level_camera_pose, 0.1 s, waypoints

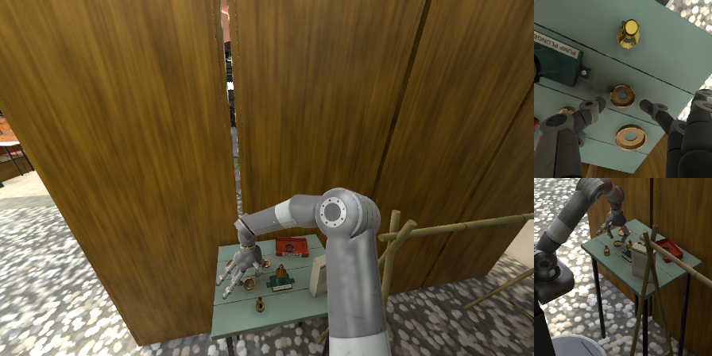R -80 724 529, -2 100 -1, -86 -3 -51, 57, tips 0 -41 176, 30 119 162, 0 39 178, -30 125 157. Base. Camera 776, 0 42 91, 100 0 0
R480681382498600499414497449057t500500500i500500500m500500500r500500500 B500500500

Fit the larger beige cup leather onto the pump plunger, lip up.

R480687383498600498414498449069t500494500i500504496m500506500r500499501
